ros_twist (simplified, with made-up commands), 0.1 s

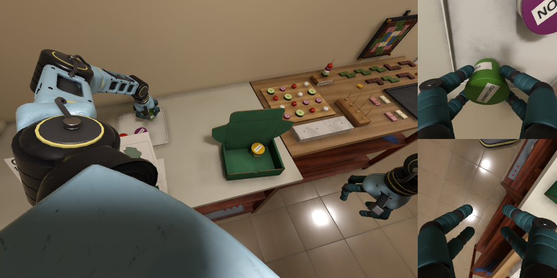R 497 -180 208, -1 0 -100, 15 99 -1, 39, tips 18 -27 131, 19 28 132, -19 28 131, -19 -27 131. L 366 673 72, 13 26 -96, -89 46 0, 33, tips 19 24 130, 19 -25 131, -19 -29 131, -19 28 131. Base. Head 41 56. Camera 108 49 741, 42 37 -83, 66 -75 0

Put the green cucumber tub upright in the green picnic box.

right_twist: {linear: {x: -0.004, y: 0.000, z: 0.002}, angular: {x: 0.00, y: 0.00, z: 0.00}}
right_gripper: {position: 0.039}
right_thumb: {thumb_x: 0.000, thumb_y: 0.000, thumb_z: 0.000}
right_index: {index_x: 0.000, index_y: 0.000, index_z: 0.000}
right_middle: {middle_x: 0.000, middle_y: 0.000, middle_z: 0.000}
right_ring: {ring_x: 0.000, ring_y: 0.000, ring_z: 0.000}
left_twist: {linear: {x: 0.057, y: -0.072, z: 0.106}, angular: {x: 0.01, y: 0.00, z: -0.04}}
left_gripper: {position: 0.018}
left_thumb: {thumb_x: 0.000, thumb_y: -0.015, thumb_z: -0.005}
left_index: {index_x: 0.000, index_y: 0.025, index_z: -0.010}
left_middle: {middle_x: 0.000, middle_y: 0.025, middle_z: -0.010}
left_ring: {ring_x: 0.000, ring_y: -0.025, ring_z: -0.010}
cmd_vel: {linear: {x: 0.000, y: 0.000}, angular: {z: 0.00}}
head: {pan: 0.00, tilt: 0.00}
